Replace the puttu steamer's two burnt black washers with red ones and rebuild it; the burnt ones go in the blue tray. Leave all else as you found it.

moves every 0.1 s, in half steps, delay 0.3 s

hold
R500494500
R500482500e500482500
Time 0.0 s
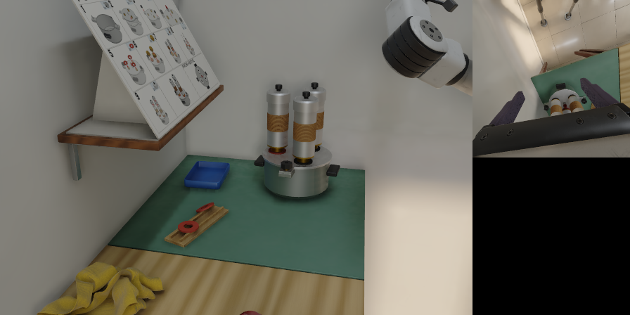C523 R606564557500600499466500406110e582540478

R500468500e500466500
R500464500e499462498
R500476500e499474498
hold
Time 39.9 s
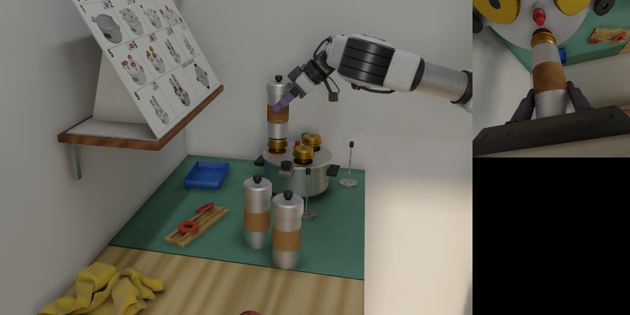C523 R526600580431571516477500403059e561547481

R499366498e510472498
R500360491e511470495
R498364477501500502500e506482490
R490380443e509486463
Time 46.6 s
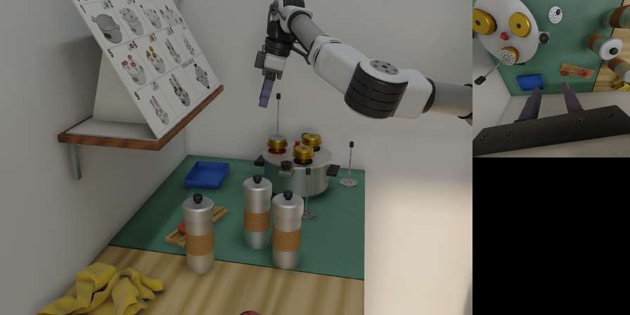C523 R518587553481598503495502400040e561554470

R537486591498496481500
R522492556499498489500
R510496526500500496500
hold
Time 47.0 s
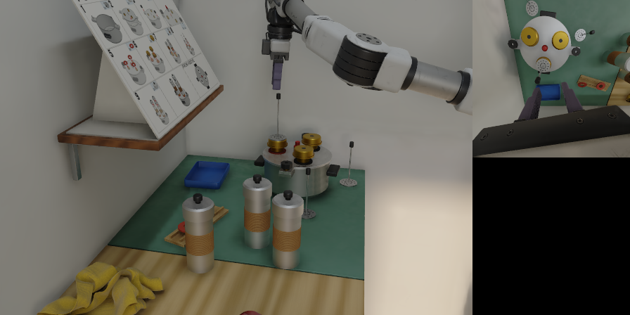C523 R527583576498600500499500400040e561548495

hold
hold
R500520500
R499540498
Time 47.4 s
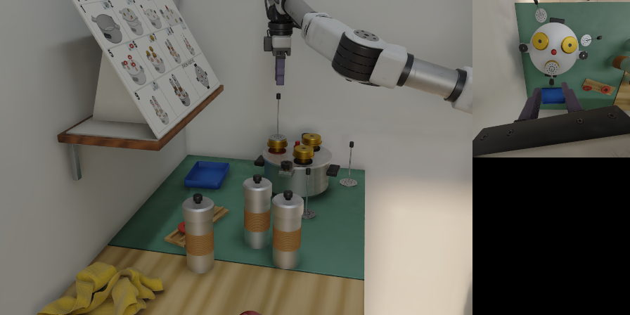C523 R528583579500600500499500400040e562548499

R499552498
R499546498
R500538500
R500526500
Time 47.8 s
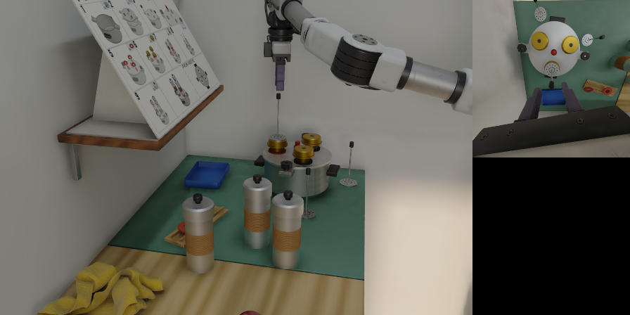C523 R528589579500600500499500400040e561551497

R500514500
hold
hold
R500500500500500500460
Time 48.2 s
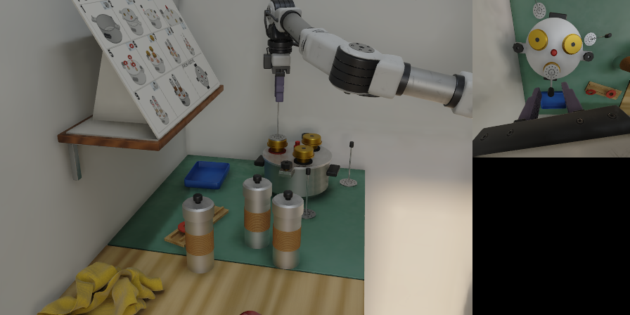C523 R528595579500600500499500400040e560554496

hold
hold
hold
hold
hold
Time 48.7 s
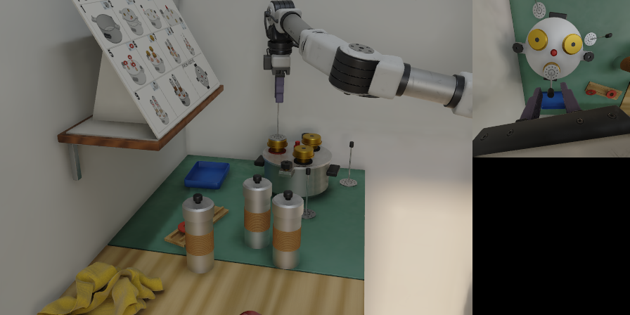C523 R528595579500600500499500400015e560554496

R500498500
R500492500
R500484500
R500480500
R500480500
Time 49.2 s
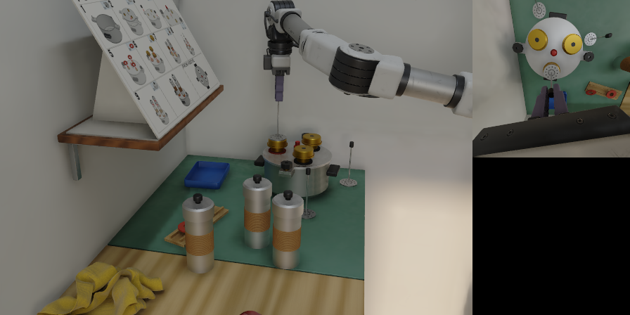C523 R528595579500600500499500400011e560554496

hold
R500494500
hold
hold
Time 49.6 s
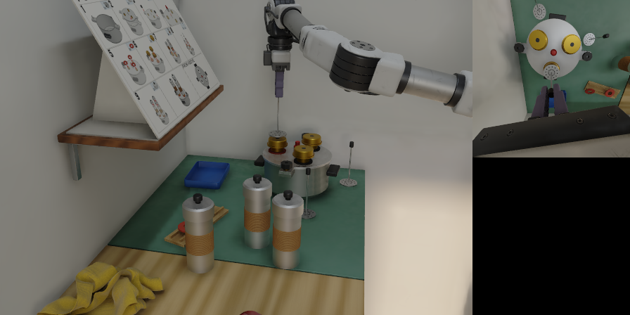C523 R528591579500600500499500400011e560552497

R495486471
R488474437e500476445
R478476398e505468407
R476490374
R472502363
